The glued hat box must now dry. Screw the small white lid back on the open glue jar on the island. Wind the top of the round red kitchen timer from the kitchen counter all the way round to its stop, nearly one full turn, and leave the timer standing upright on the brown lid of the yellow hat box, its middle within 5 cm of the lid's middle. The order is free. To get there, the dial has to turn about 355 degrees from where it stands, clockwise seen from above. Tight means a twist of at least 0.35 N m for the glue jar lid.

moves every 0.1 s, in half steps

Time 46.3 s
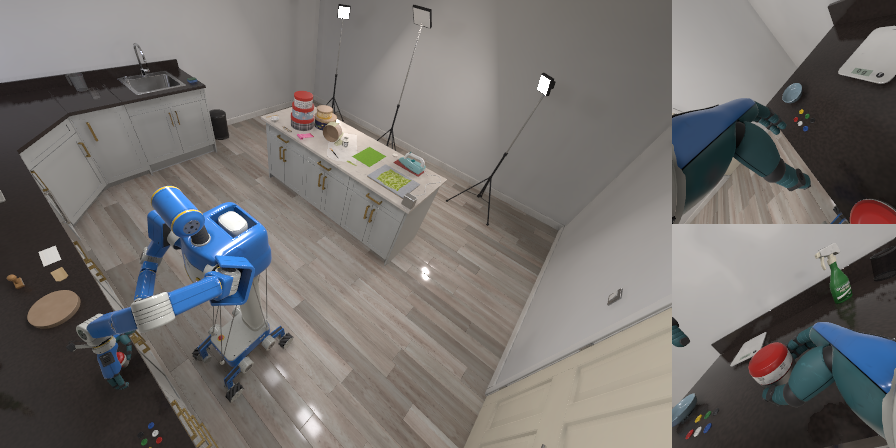C546 R310834352540531414409500458054t515512624i521582625m504582625e289831482 L335807329500600500446500584080t515501625i521406625m504406625e390710349

R456460550500526500500e507502536 L547486458500594500500e629500459
R452458550500528500500e509504533 L545490458500594500500e648528449
R452458548500528500500e511504529 L544492456494590503500e653544455
R452458548498530500500e508502525 L544494456488584505500e652554469
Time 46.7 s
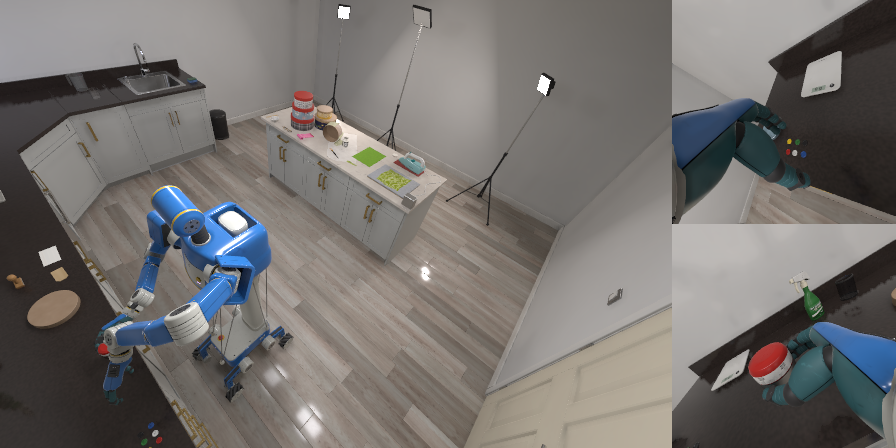C546 R299827361524531408403500475054t515513624i521582625m504582625e291832489 L343805320500600499508501600079t515500625i521406625m504406625e418713341

R452458550498530500500 L543494462477570512500e643562481
R452458550500528500500 L541494466464556521500e636572494
R450456551500528500500 L540494472456548528500e631578505
R452458550500528502500 L536494475455544532500e624580517
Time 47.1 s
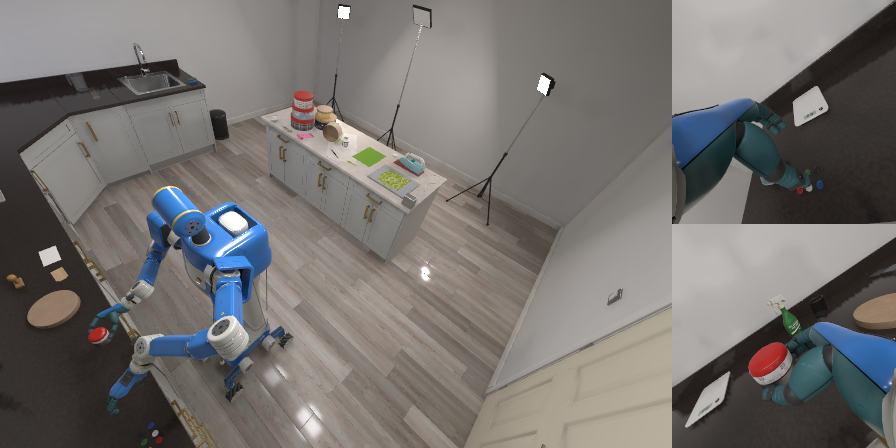C546 R289819371506531405400500494054t515513624i521582625m504582625e291832494 L351804312484597481547524585079t515500625i521406625m504406625e446726339

R465470537498520502500 L523498486466532525500e592578514
R484484519500510500500 L510502495481518516500e557574505
R493492507500504500500 L506498495489508509500e540566502
R494496503t505545486m500483496 L509496491492504505500e535552507
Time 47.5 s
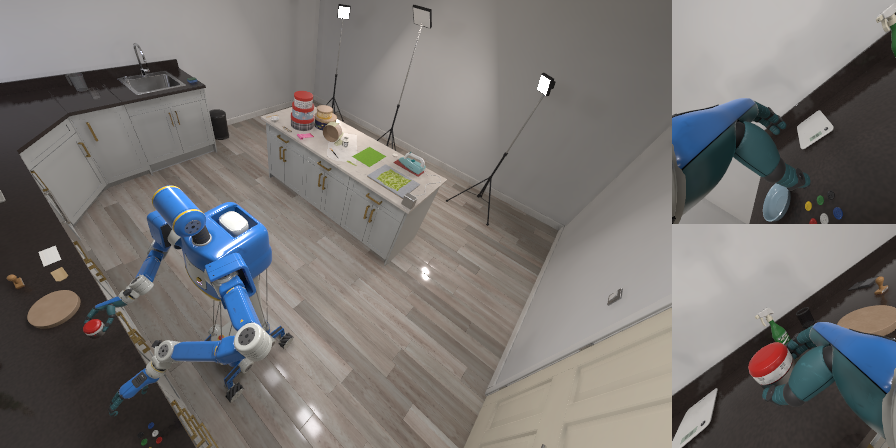C546 R284815375497531405400500503054t515513624i521582625m504582625e292831495 L354804309469590469555544571079t515500625i521406625m504406625e460741342

R496498504498502500500 L508496495494504503500e529540508
R497494506498502500500 L506494499496502502500e516532505
R499492508 L504494502496502502500e512524503
R497492506500502500500 L502496502
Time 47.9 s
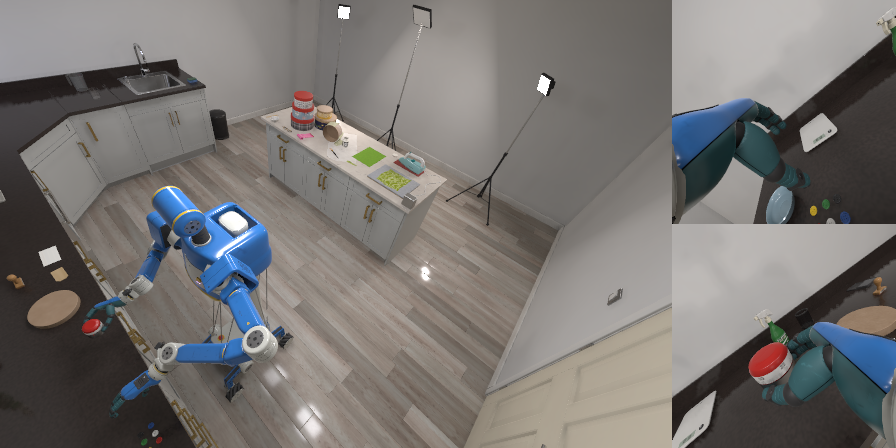C546 R283815376496530405400500505054t516513624i520582625m504582625e292832495 L355803308467588467555547569079t515500625i521406625m504406625e465747343

R497494506
R497494506500502500500
R497496506500502500500
R497494506
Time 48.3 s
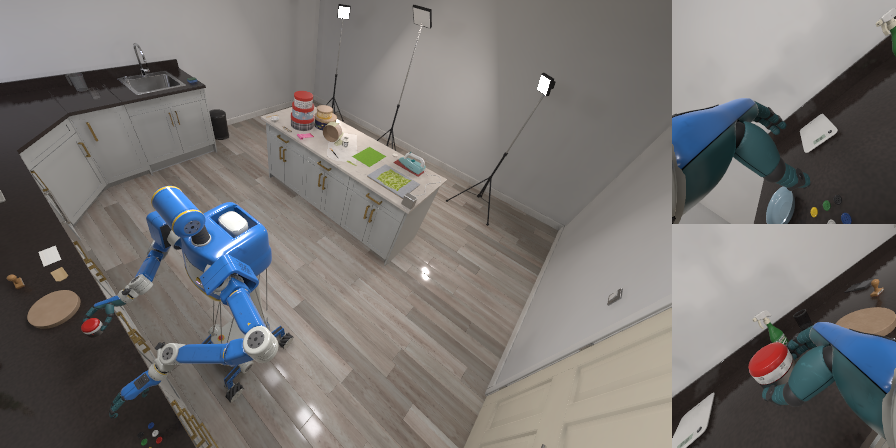C546 R283814376494531405400500506054t516513624i520582625m504582625e292832495 L355803308467588466556547568079t515500625i521406625m504406625e465748343

R499494506500502500500
R499494506
hold
hold
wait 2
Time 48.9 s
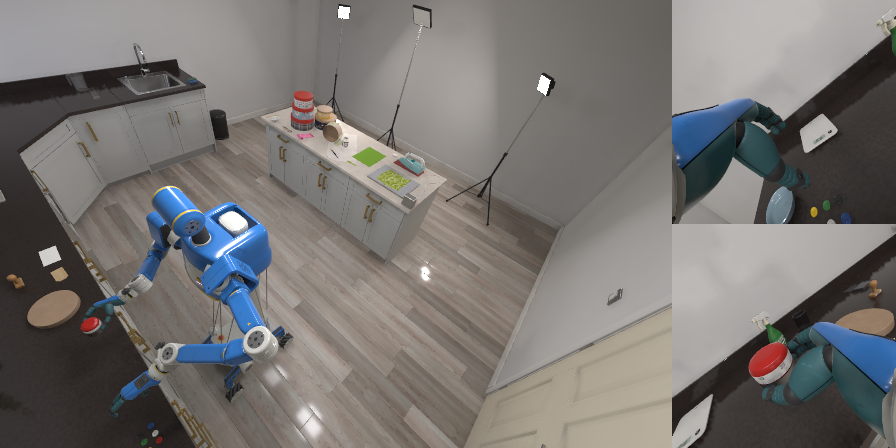C546 R282814377493531405400500507054t516513624i520582625m504582625e292832495 L355803308467588466556547568079t515500625i521406625m504406625e465748343

L499500506504500502500
L497504512510498503500
L494510519519496506500
L490516527527496512500
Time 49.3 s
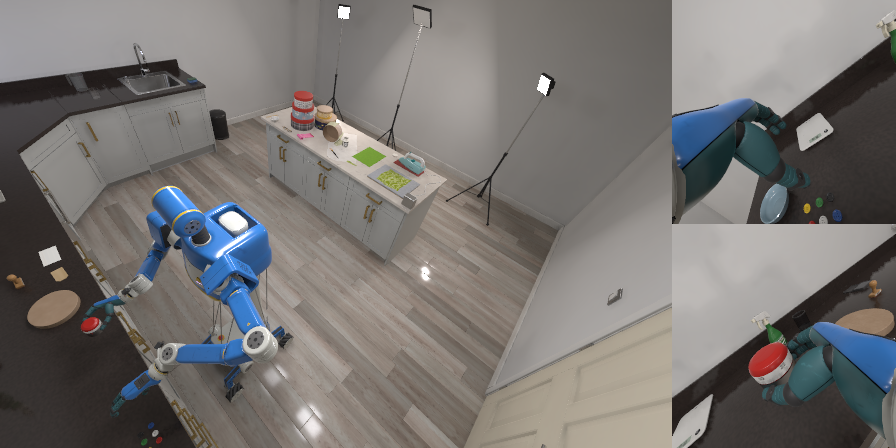C546 R282814377493531405400500507054t516513624i520582625m504582625e292832495 L354805310465589472554544572079t515500625i521406625m504406625e465748343

L487522535537494515500
L484524544546492518500
L480524552554490519500e495520492
L477524560562486523500e497524492
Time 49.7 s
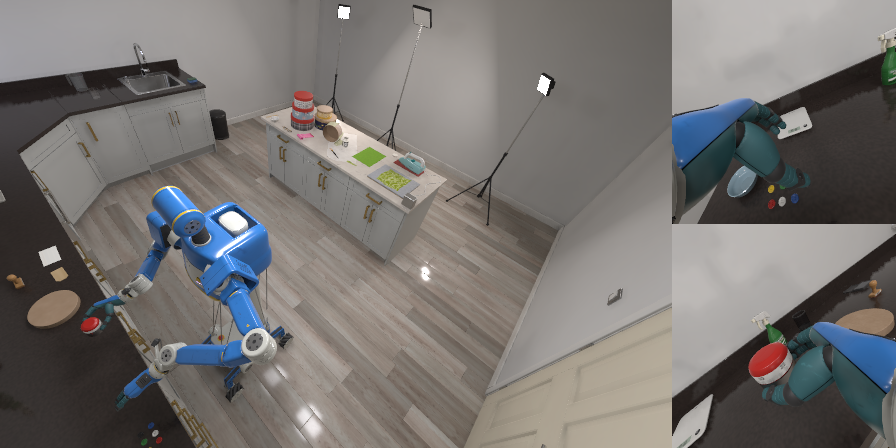C546 R282814377493531405400500507054t516513624i520582625m504582625e292832495 L350810318455589497545526585079t515500625i521406625m504406625e464750342

L474522567573484526500e495526492
L470514573581480527500e495526492
L468506575587476529500
L465496577595472530500
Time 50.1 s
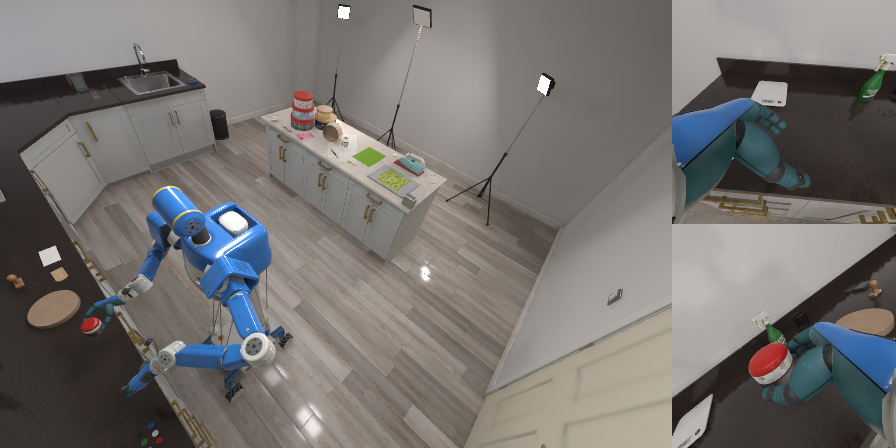C546 R282814377493531405400500507054t516513624i520582625m504582625e292832495 L344813333438571534532483593079t515500625i521406625m504406625e463755340

L462484576601470529500e493530493
L462470570607466529500e495540494
L463460559613464528500e498544496
Rt503545486 L466450547619460528500e502544500
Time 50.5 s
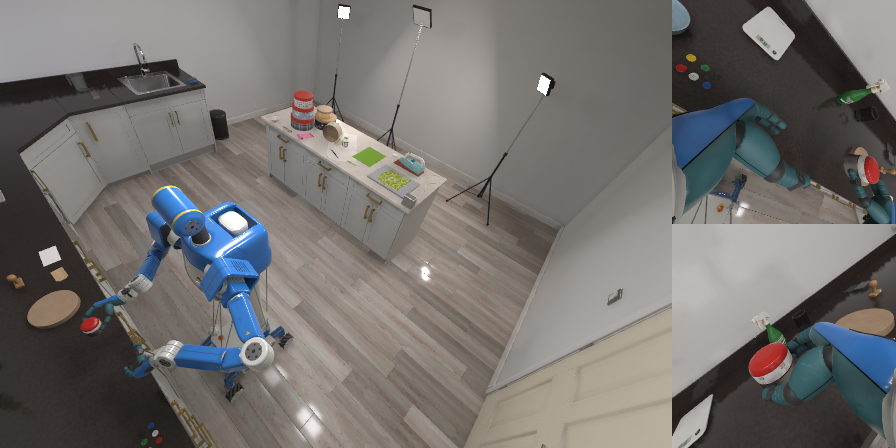C546 R282814377494531405400500507054t516513624i520582625m504582625e292832495 L335807347418522552522427565079t515500625i521406625m504406625e462762339

L467444531625458527500e500542500
L471440515629456525500e500542502
L476442496630456523500e502544504
L484446481632458521500e505552510
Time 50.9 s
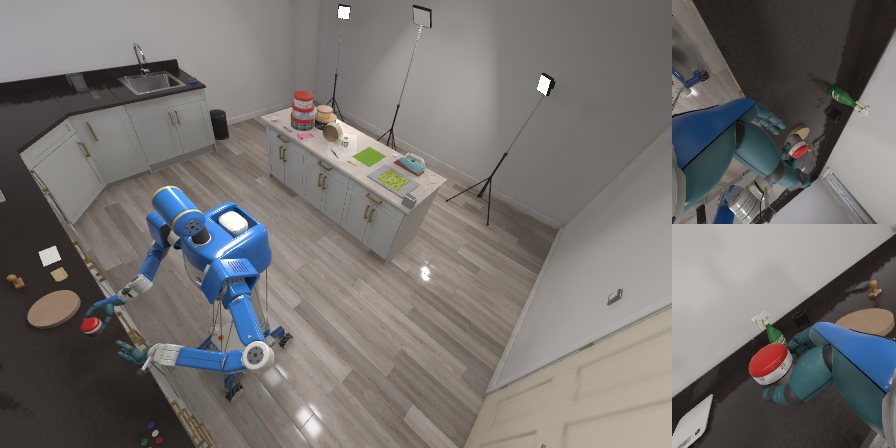C546 R282814377493531405400500507054t515513624i520582625m504583625e292832495 L329794349406472520527404493079t515500625i521406625m504406625e462770340

L491450467634458522500e505552512
L498458454637458524500e509556515
L507468445639458526500e510562521
L517480436639458526500e512562525
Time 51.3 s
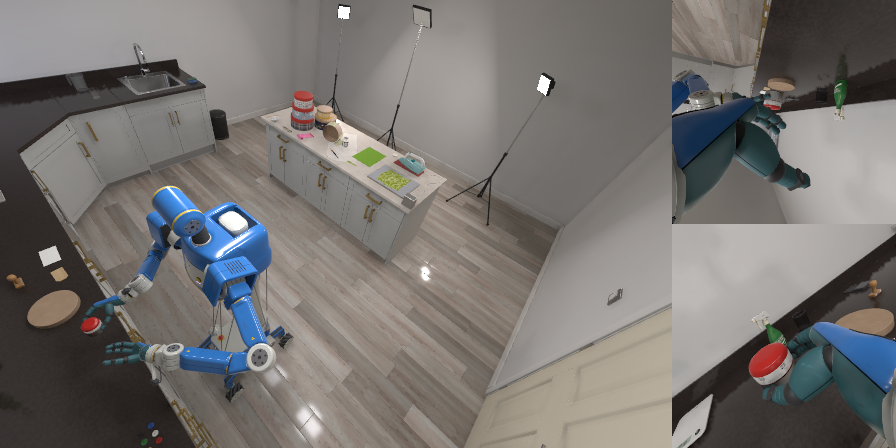C546 R282814377494531405400500507054t515513624i520582625m504583625e292832495 L328786338415467460552450431079t515500625i521406625m504406625e464781342

L526494433637458528500e515560529
L536510431633456531500e515556531
L545524436625458531500e517554535
L549536442621460530500e517554539
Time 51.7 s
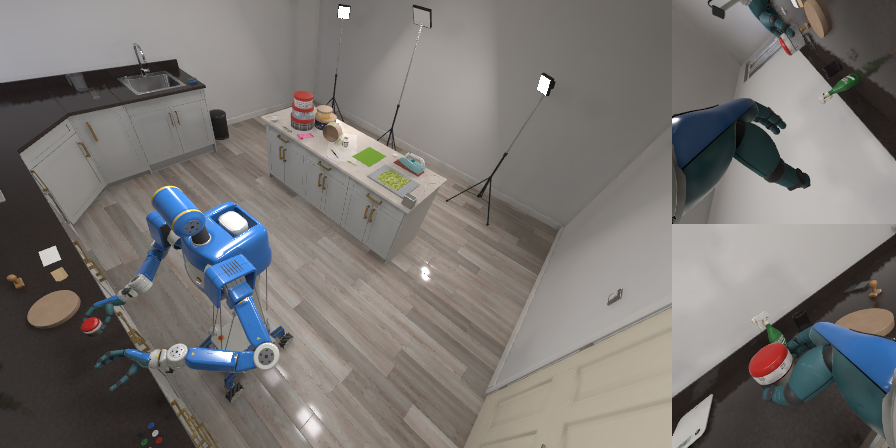C546 R282814377494531405400500507054t515513624i520582625m504583625e292832495 L336789322435509424575529440079t515500625i521406625m504406625e467791348

L552544451613462528500e517548539
L551550461603464527500
L550550474590466524500
L547548482580468521500
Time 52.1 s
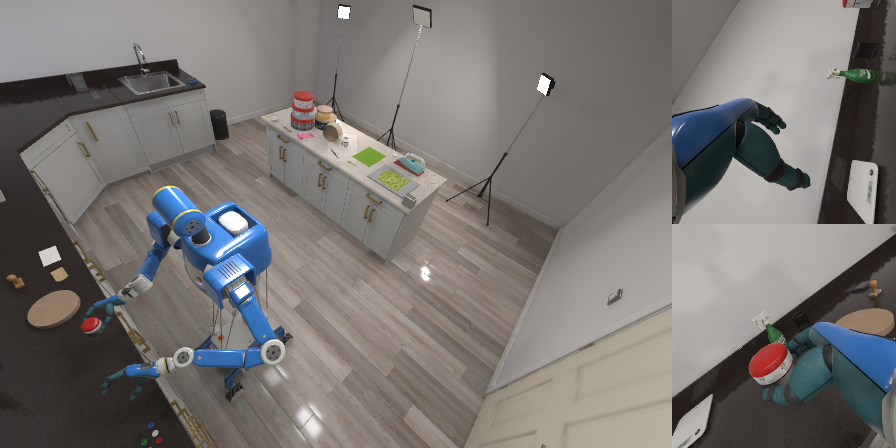C546 R282814377494531405400500507054t515513624i520582625m504583625e292832495 L346801314448553433573568496079t515500625i521406625m504406625e471800356

L543544488570472518500
L536538495558476515500
L530532499547480512500
L524524502537484509500
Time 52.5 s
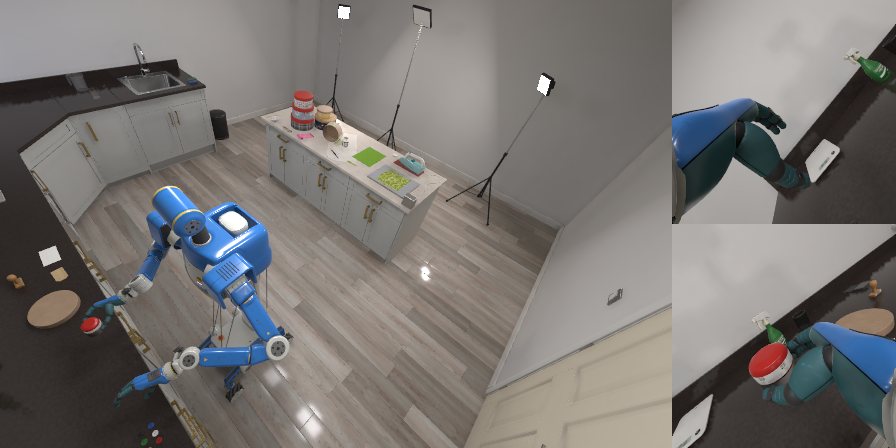C546 R282814377494531405400500507054t515513624i520582625m504583625e292832495 L354810312451573452563568538079t515500625i521406625m504406625e474804362

L518516502525488506500
L510508503514494503500
hold
hold
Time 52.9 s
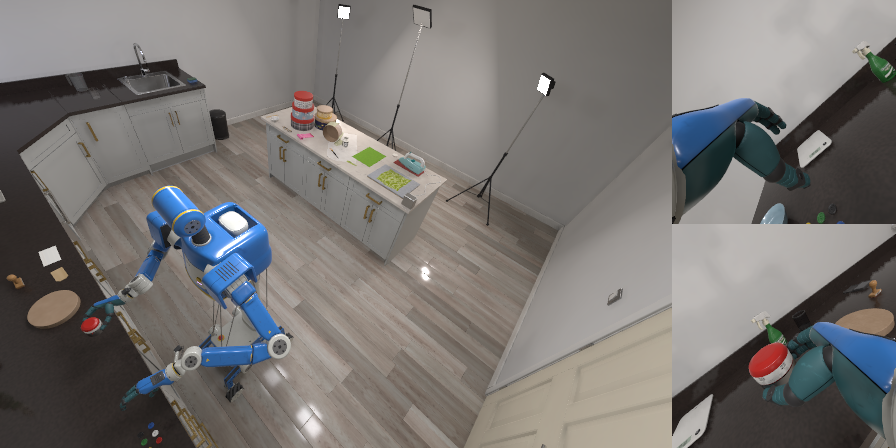C546 R282814377493531405400500507054t515513624i520582625m504583625e292832495 L356813313451577459559564550079t515500625i521406625m504406625e475805363

hold
hold
B498501500
B496503500
B493505500
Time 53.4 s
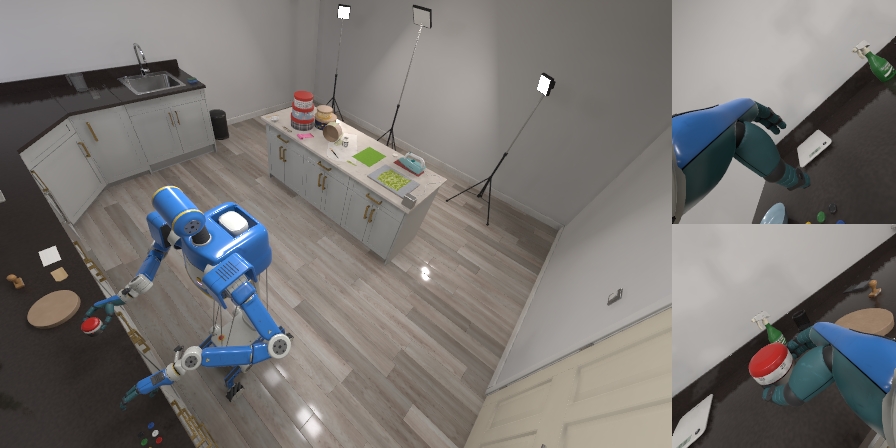C546 R282814377494531405400500507054t515513624i520582625m504583625e293832495 L357813313451577459559564550079t515500625i521406625m504406625e476805364

B490507500
B487509500
B484511500
B481513499
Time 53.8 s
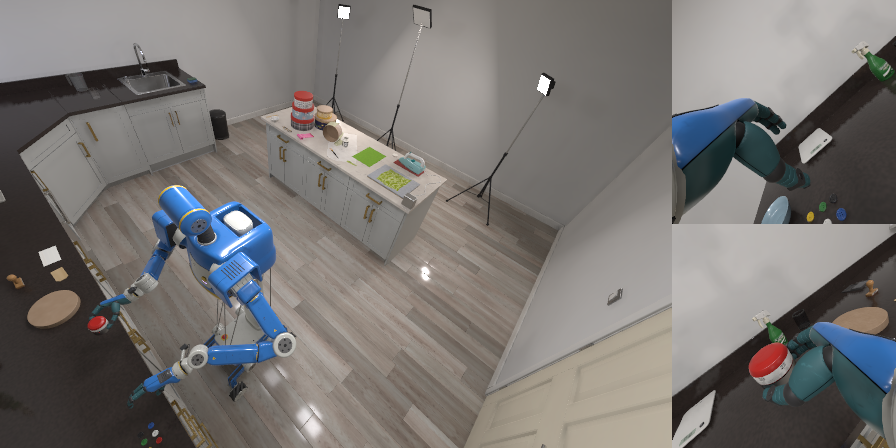C546 R289814379494531405400500507054t515513624i520582625m504583625e299832497 L363813315451577459559564550079t515500625i521406625m504406625e482805365

B478515499
B475516500
B472518500
B470520499
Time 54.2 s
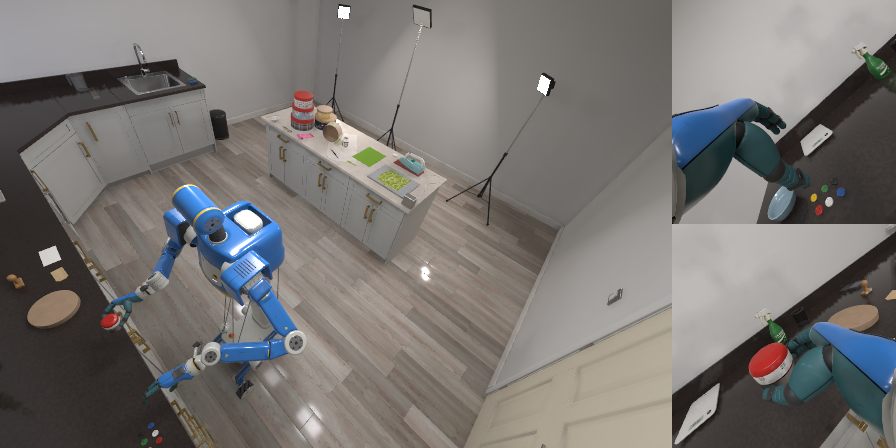C546 R300814382493531405400500507054t515513624i520582625m504583625e310832501 L374813318451577459559564550079t515500625i521406625m504406625e493805369

B467523499
B465524499
B462526499
B460527499
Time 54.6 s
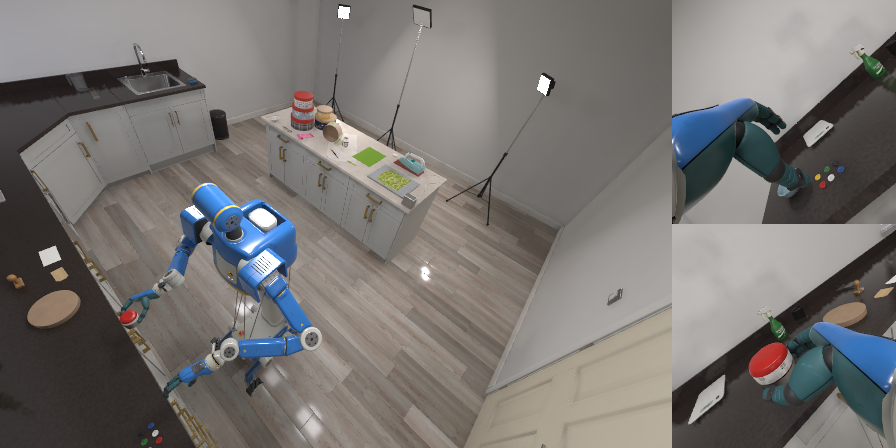C546 R317814388493531405400500507054t515513624i520582625m504583625e328832506 L390813323451577459559564549079t515500625i521406625m504406625e509805373

B458529499
B455530500
B453532500
B451533499
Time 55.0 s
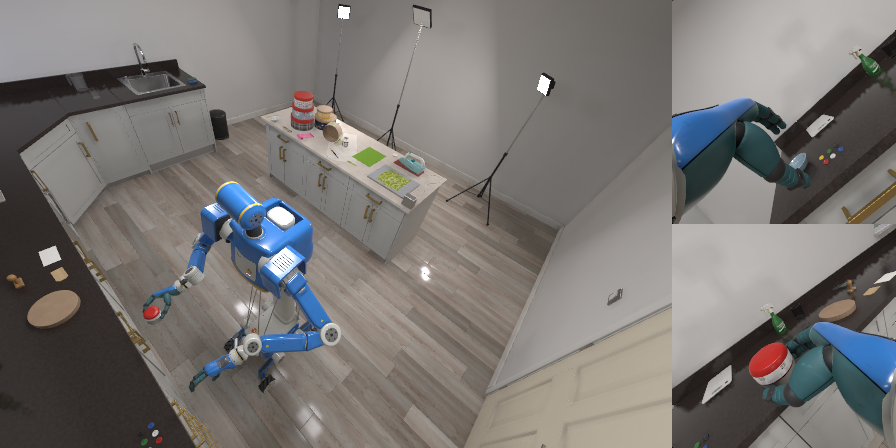C546 R338814394493531405400500507054t515513624i520582625m504583625e349832512 L412813329451577459559564549079t515500625i521406625m504406625e531805379

B450534499
B447536499
B445538499
B444539499
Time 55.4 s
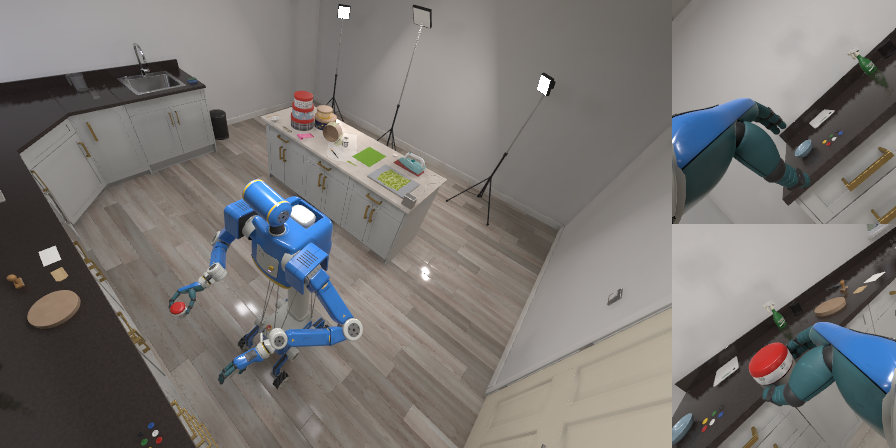C546 R363814401493531405400500508054t515513624i520582625m504583625e375832519 L436813336451577459559564549079t515500625i521406625m504406625e556805386

B443539499
B440540498
B439541498
B438542499
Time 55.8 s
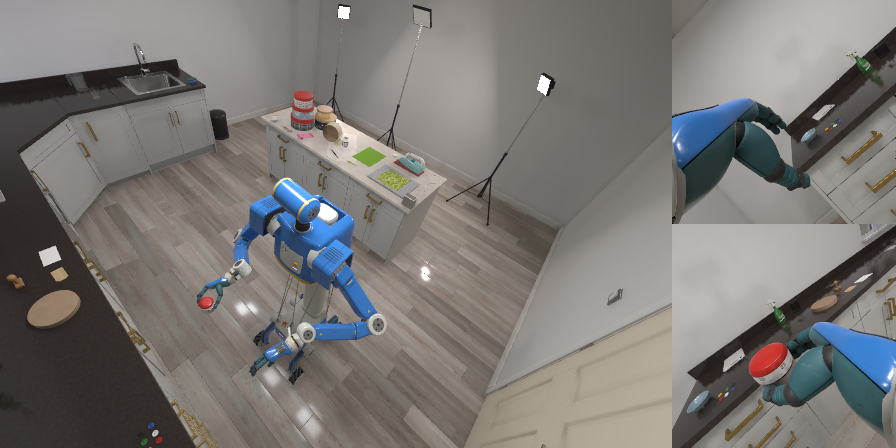C546 R391814410492531405400500508054t515513624i520582625m504583625e403832528 L465813344451577459559564549079t515500625i521406625m504406625e584805393

B438542499
B437543499
B436544499
B435545499
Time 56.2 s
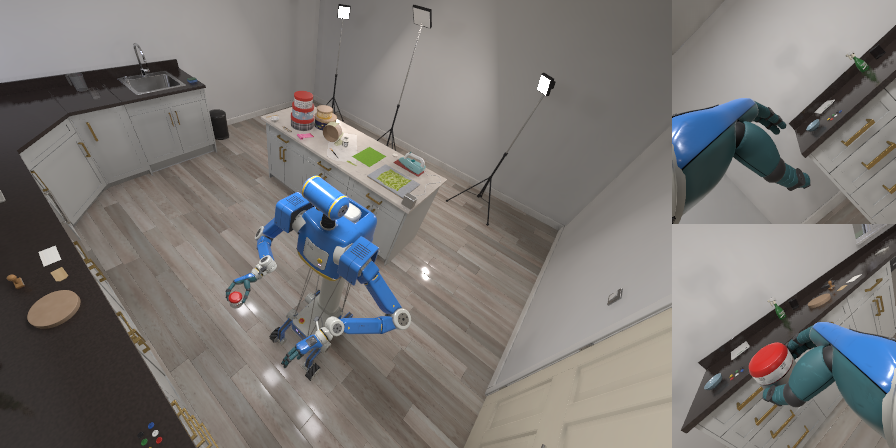C546 R422814418492531405400500508054t515513624i520582625m504583625e434832536 L495813353451577459560564549079t515500625i521406625m504406625e614805401

B434544498
B433545498
B434545499
B434545499
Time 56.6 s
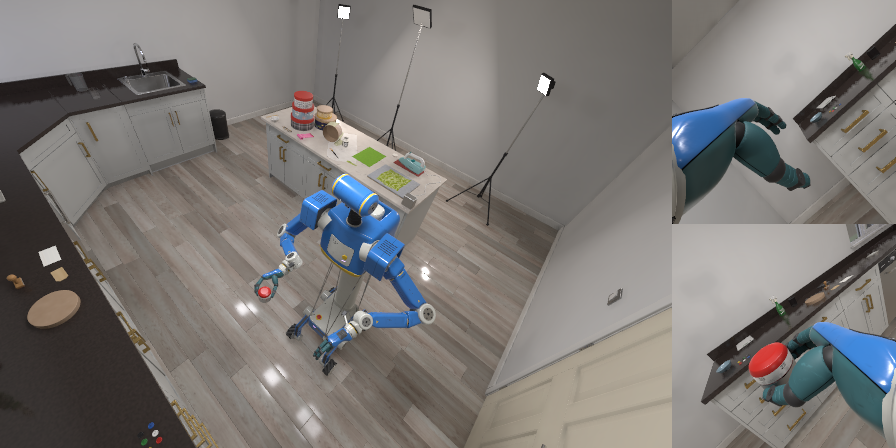C546 R454814428492531405400500509054t515513624i520582625m504583625e466832545 L527813362450577460560564548079t515500625i521406625m504406625e646805410

Rt505545486 B434544499
B433545499
B435545499
B435545498
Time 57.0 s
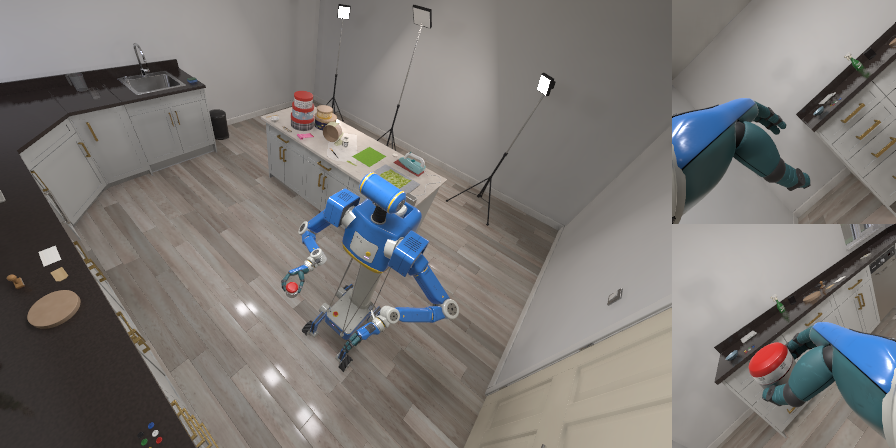C546 R486814436491531405400500509054t515513624i520582625m504582625e498832554 L558813370450577460560564548079t515500625i521406625m504406625e678805418

B435544498
B436543499
B436543499
B437543499
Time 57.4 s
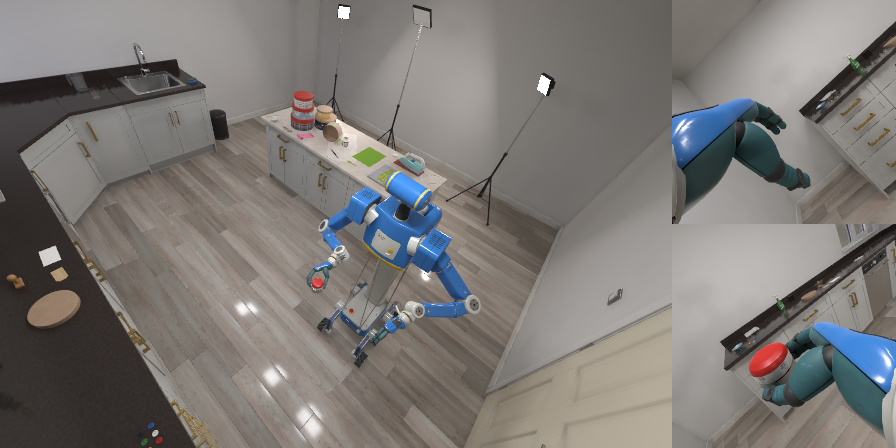C546 R517814445491531405400500510054t515513624i520582625m504582625e530832563 L589813379450577460560564548079t515500625i521406625m504406625e709805426

B438542499
B440541499
B440540499
B443539499
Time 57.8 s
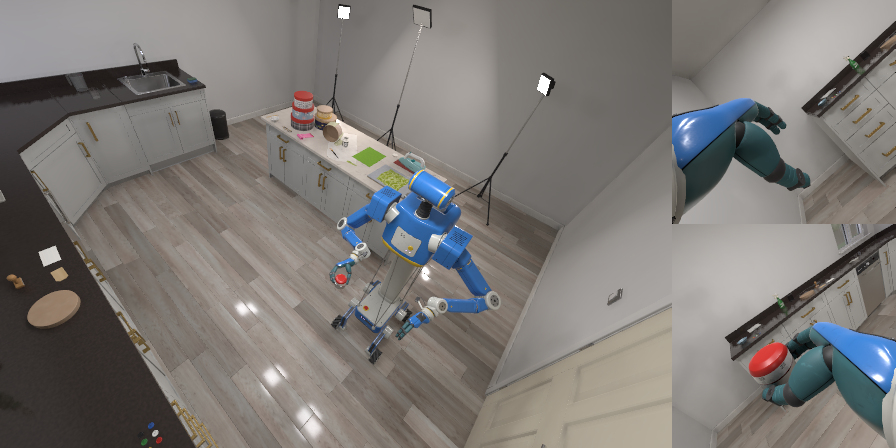C546 R547814453491531405400500510054t515513624i520582625m504582625e560832571 L619813386450577460560564548079t515500625i521406625m504406625e738805434

B444538499
B445537499
B447536499
B449535499
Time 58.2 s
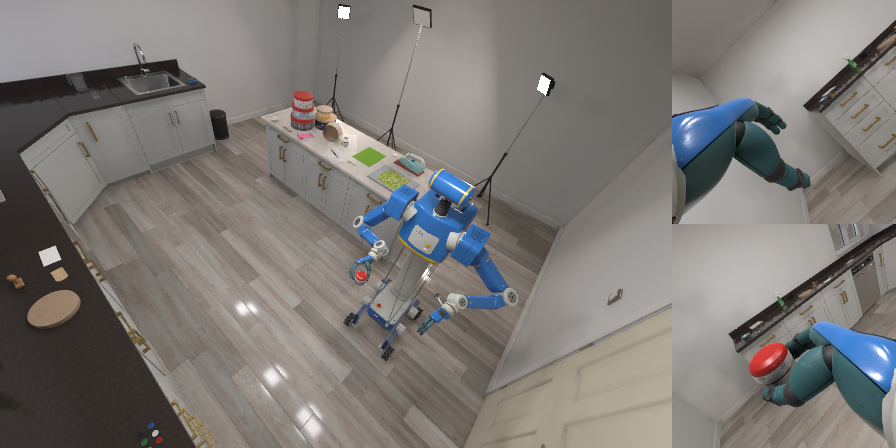C546 R573814460490531405401500510054t515513624i520582625m504582625e587832578 L645813394450577460560564548079t515500625i521406625m504406625e765805440

B451534499
B453532499
B455531499
B458528499
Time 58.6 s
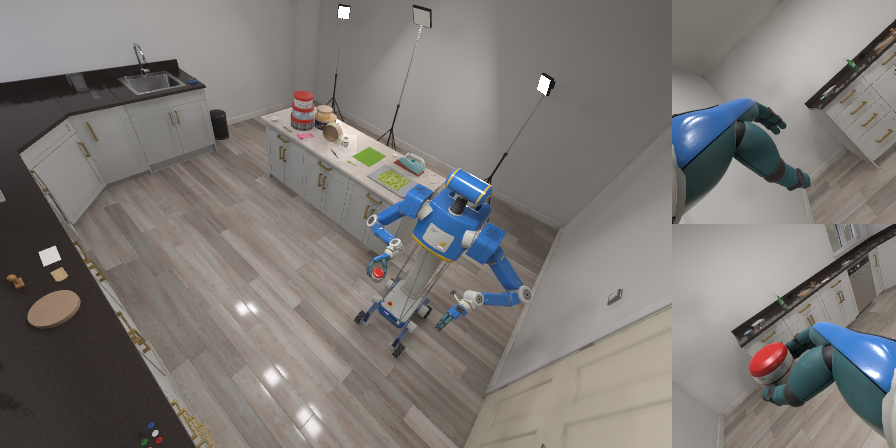C546 R596814466490531405401500510054t515513624i520582625m504582625e610832584 L668813399450577460560564547079t515500625i521406625m504406625e788805446

B459527499
B461526499
B465524499
B467523499
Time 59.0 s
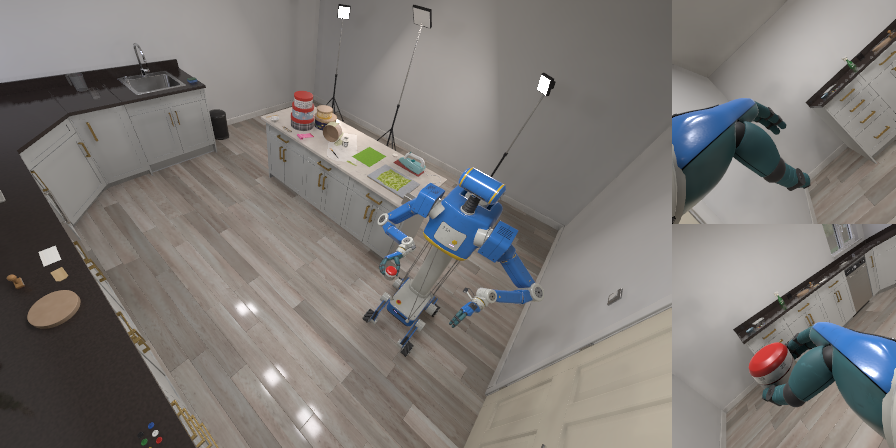C546 R615814472490531405401500511054t515513624i520582625m504582625e629832589 L686813404450577461561564547079t515500625i521406625m504406625e806805450

B470521500
B473519500
B475516499
B478514499
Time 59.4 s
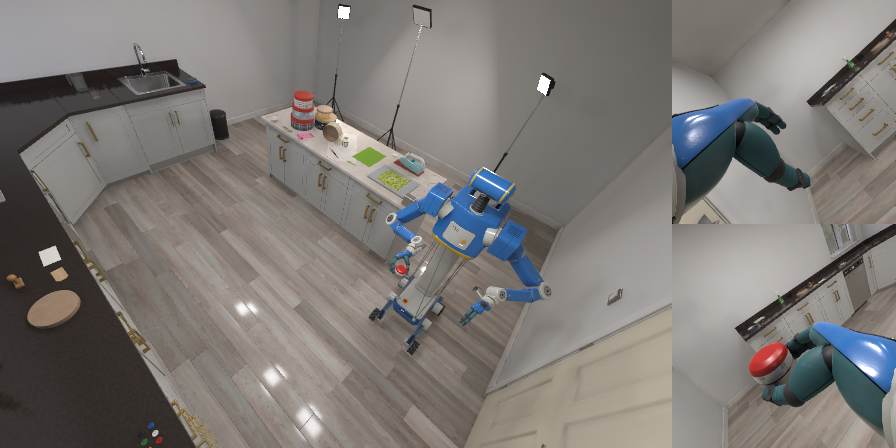C546 R629814475490531405401500511054t515513624i520582625m504582625e643832593 L700813407449577461561564547079t515500625i521406625m504406625e820805453

B480513500
B484512500
B487509500
B490507500
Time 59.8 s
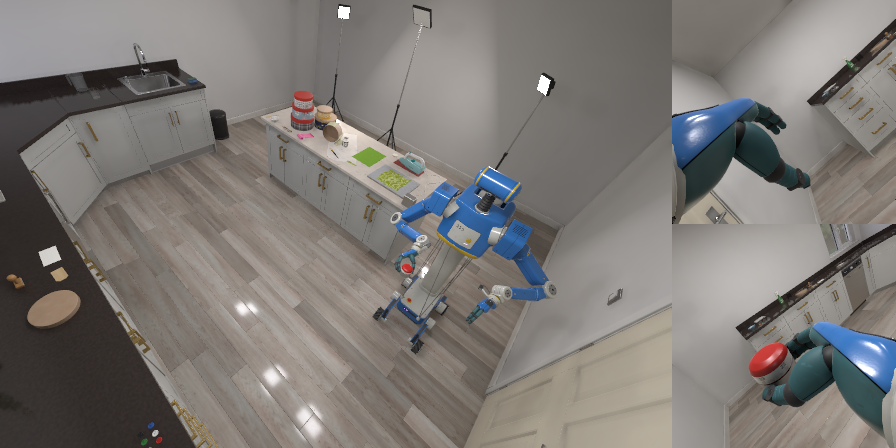C546 R637814477489531405401500511054t515513624i520582625m504582625e652832595 L708813410449577461561564547079t515500625i521406625m504406625e828805455

B492505500
B495503500
hold
B498500500
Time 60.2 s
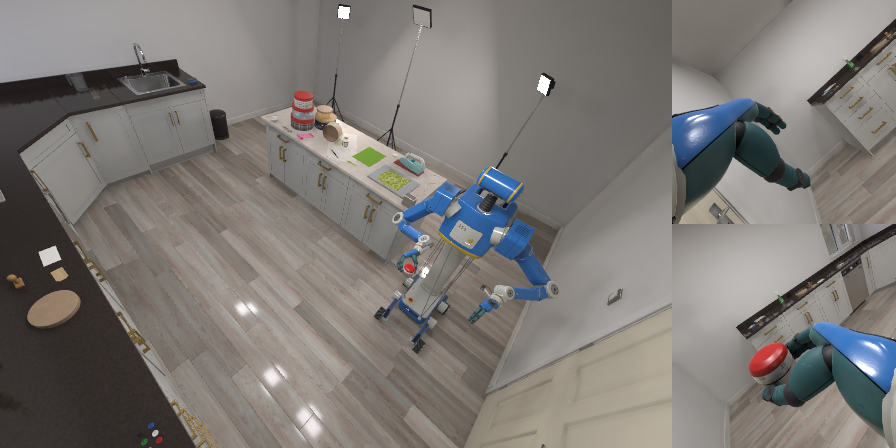C546 R640814478489531405401500511054t515513624i520582625m504582625e654832596 L711813410449577461561564547079t515500625i521406625m504406625e831805456

B495500500
B490500500
B486500500
B483500500
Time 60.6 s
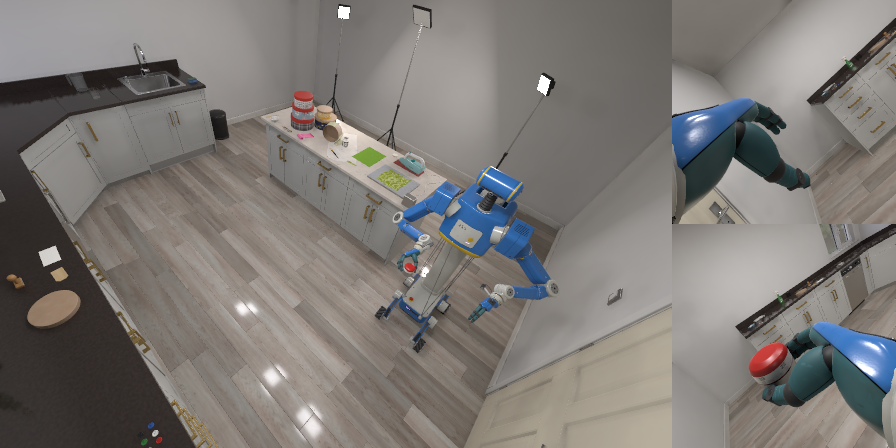C546 R641814480490531405401500511054t515513624i520582625m504582625e657832598 L712813413450577461561564547079t515500625i521406625m504406625e834805459

B479500500
B475499500
B471499500
B468499500
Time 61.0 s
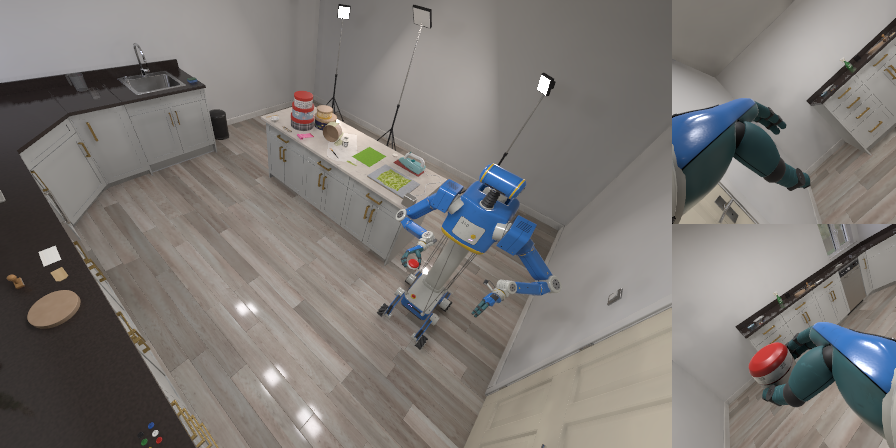C546 R648814488490531405401500511054t515513624i520582625m504582625e663832606 L719813420450577461561564547079t515500625i521406625m504406625e840805466

B464499500
B460499500
B457499500
B454499501
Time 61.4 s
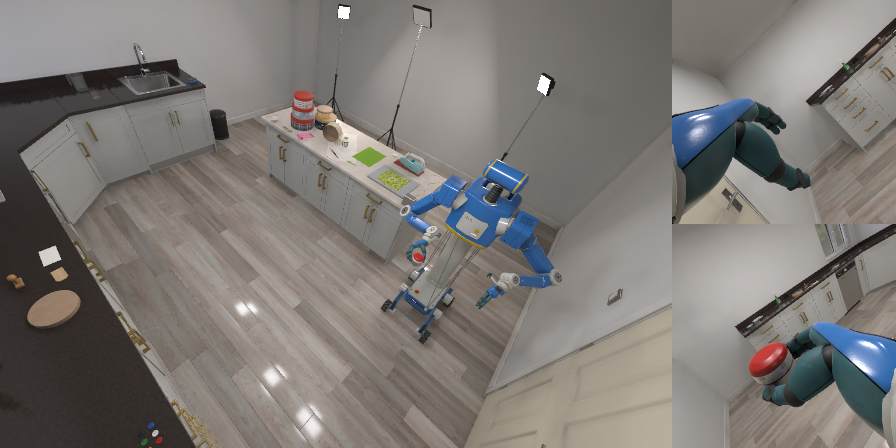C546 R659814500490531405401500511054t515513624i520582625m504582625e674832618 L730813433450577461561564547079t515500625i521406625m504406625e851805479

B451499501
B448499500
B445499500
B442498501
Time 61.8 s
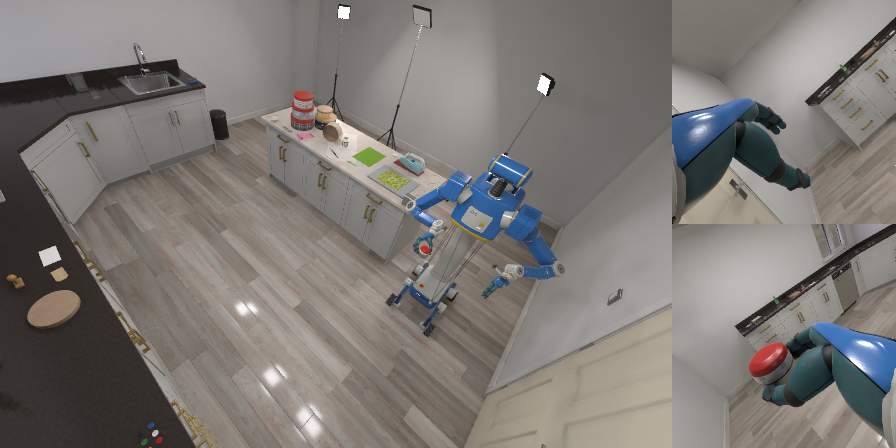C546 R673814516490531405401500511054t515513624i520582625m504582625e688832634 L744813449450577461561564547079t515500625i521406625m504406625e865805495

B440498501
B436498500
B434499500
B432499501
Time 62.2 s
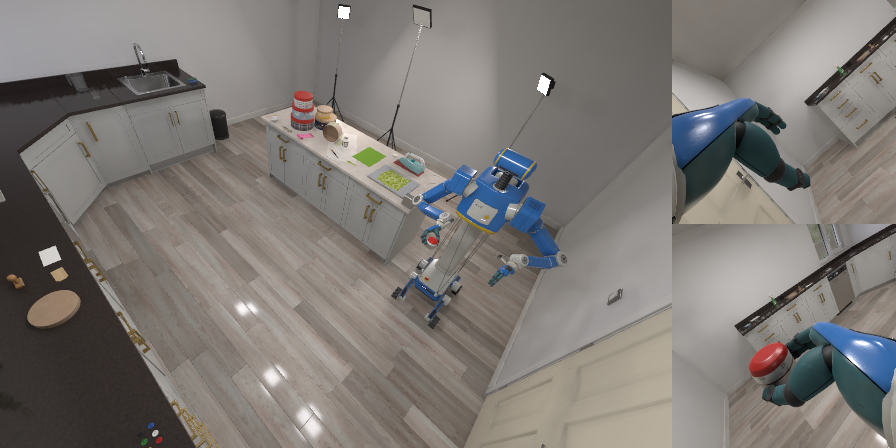C546 R690814536490531405401500511054t515513624i520582625m504582625e704832654 L761813469450577461561564547079t515500625i521406625m504406625e882805515

B430499501
B428498500
B427498500
B426498501
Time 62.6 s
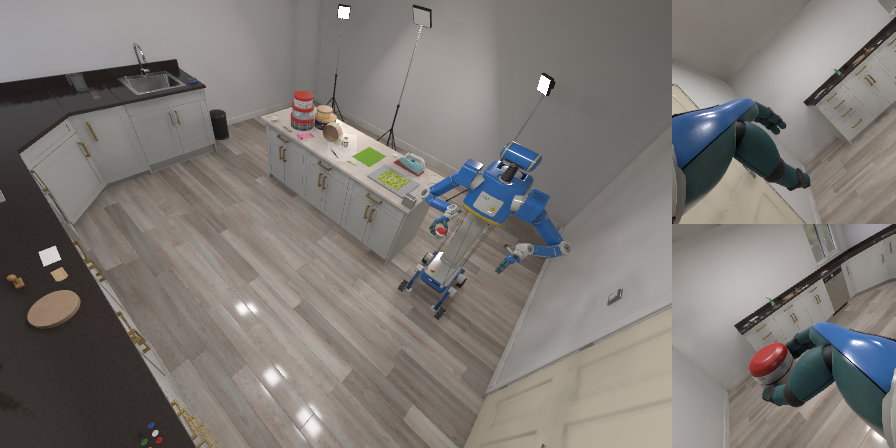C546 R710814558490531405401500510054t515513624i520582625m504582625e724832676 L781813491450577461561564547079t515500625i521406625m504406625e901805538

B425498501
B423498500
B422498500
B422498501
